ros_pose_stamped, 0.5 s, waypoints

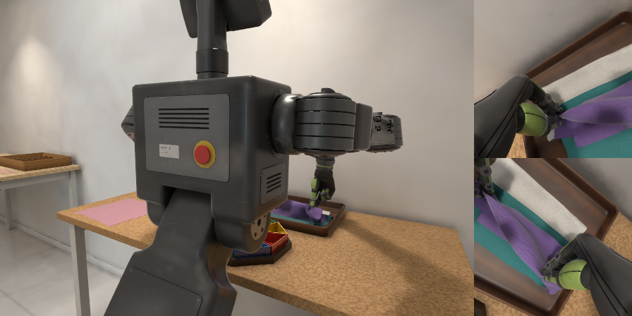R 542 -64 71, -60 8 -80, 80 1 -60, 0, tips 14 42 125, 23 47 125, 7 51 128, -10 43 56, -22 42 51. L 601 110 54, -13 -15 -98, -99 1 13, 0, tips 14 -38 125, 24 -48 125, 6 -49 125, -10 -43 56, -22 -42 51. Base. Camera -444 -347 386, 84 52 -14, 52 -85 1
right_pose: {position: {x: 0.5418, y: -0.0644, z: 0.0712}, orientation: {x: -0.675, y: -0.665, z: 0.194, w: 0.254}}
right_gripper: {position: 0.0000}
right_thumb: {thumb_x: 0.0139, thumb_y: 0.0420, thumb_z: 0.1254}
right_index: {index_x: 0.0235, index_y: 0.0472, index_z: 0.1247}
right_middle: {middle_x: 0.0066, middle_y: 0.0510, middle_z: 0.1277}
right_ring: {ring_x: -0.0098, ring_y: 0.0425, ring_z: 0.0559}
right_little: {little_x: -0.0219, little_y: 0.0417, little_z: 0.0509}
left_pose: {position: {x: 0.6012, y: 0.1103, z: 0.0537}, orientation: {x: 0.703, y: -0.704, z: 0.007, w: 0.102}}
left_gripper: {position: 0.0000}
left_thumb: {thumb_x: 0.0141, thumb_y: -0.0377, thumb_z: 0.1250}
left_index: {index_x: 0.0240, index_y: -0.0481, index_z: 0.1250}
left_middle: {middle_x: 0.0058, middle_y: -0.0488, middle_z: 0.1255}
left_ring: {ring_x: -0.0102, ring_y: -0.0434, ring_z: 0.0556}
left_little: {little_x: -0.0219, little_y: -0.0416, little_z: 0.0507}
base: {forward: 0.0000, left: 0.0000, turn_left: 0.000}

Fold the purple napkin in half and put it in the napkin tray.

right_pose: {position: {x: 0.5391, y: -0.0638, z: 0.0692}, orientation: {x: -0.675, y: -0.664, z: 0.196, w: 0.255}}
right_thumb: {thumb_x: 0.0197, thumb_y: 0.0822, thumb_z: 0.1041}
right_index: {index_x: 0.0173, index_y: 0.0293, index_z: 0.1157}
right_middle: {middle_x: 0.0036, middle_y: 0.0289, middle_z: 0.1136}
right_ring: {ring_x: -0.0106, ring_y: 0.0422, ring_z: 0.0560}
right_little: {little_x: -0.0216, little_y: 0.0417, little_z: 0.0509}
left_pose: {position: {x: 0.6012, y: 0.1110, z: 0.0525}, orientation: {x: 0.703, y: -0.704, z: 0.006, w: 0.102}}
left_thumb: {thumb_x: 0.0202, thumb_y: -0.0764, thumb_z: 0.1044}
left_index: {index_x: 0.0172, index_y: -0.0296, index_z: 0.1158}
left_middle: {middle_x: 0.0043, middle_y: -0.0314, middle_z: 0.1146}
left_ring: {ring_x: -0.0103, ring_y: -0.0437, ring_z: 0.0554}
left_little: {little_x: -0.0215, little_y: -0.0416, little_z: 0.0507}
base: {forward: 0.0001, left: -0.0001, turn_left: 0.000}
